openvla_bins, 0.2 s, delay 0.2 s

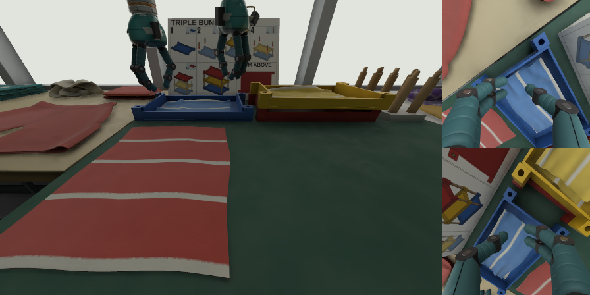R 25 -216 421, -1 77 64, 61 51 -60, 26, tips 0 -22 145, 12 21 147, -12 21 146. L -178 -182 420, 0 85 53, 61 -42 67, 30, tips 0 24 145, 12 -23 147, -12 -22 147. Base. Head 0 32. Camera 147, 0 -85 -53

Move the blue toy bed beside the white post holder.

132 129 128 123 105 111 53 128 128 128 128 128 128 128 128 128 125 127 130 128 152 143 61 128 128 128 128 128 128 128 128 128 128 128 128 128 128
